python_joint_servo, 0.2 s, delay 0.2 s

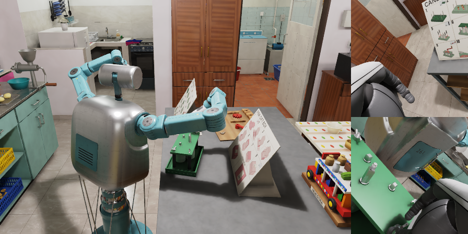R joints 135 66 -117 103 141 -91 -89, 396 -294 154, -1 0 -100, -55 83 0, 13, tips 28 27 123, 15 68 125, 6 43 75. L joints 148 67 -103 109 92 -84 41, 499 327 283, 0 0 -100, -100 1 0, 15, tips 15 -25 124, 15 -68 125, 6 -44 74. Torso joints 226. Base. Camera -773 -1082 854, 71 57 -41, 63 -78 -1
right.servo_j([2.359, 1.148, -2.035, 1.792, 2.463, -1.595, -1.546])
right.gripper.move(0.013)
right.move_thumb(0.028, 0.027, 0.123)
right.move_index(0.015, 0.068, 0.125)
right.move_middle(0.006, 0.043, 0.075)
left.servo_j([2.575, 1.162, -1.799, 1.900, 1.604, -1.466, 0.717])
left.gripper.move(0.015)
left.move_thumb(0.015, -0.025, 0.124)
left.move_index(0.015, -0.068, 0.125)
left.move_middle(0.006, -0.044, 0.074)
torso.move(0.226)
base.move(0.000, 0.000, 0.000)

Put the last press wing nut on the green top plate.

right.servo_j([2.357, 1.103, -2.073, 1.627, 2.457, -1.437, -1.356])
right.gripper.move(0.015)
right.move_thumb(0.016, 0.026, 0.124)
right.move_index(0.015, 0.069, 0.125)
left.servo_j([2.578, 1.161, -1.797, 1.899, 1.606, -1.469, 0.716])
left.move_thumb(0.014, -0.025, 0.124)
left.move_middle(0.006, -0.044, 0.075)
torso.move(0.225)
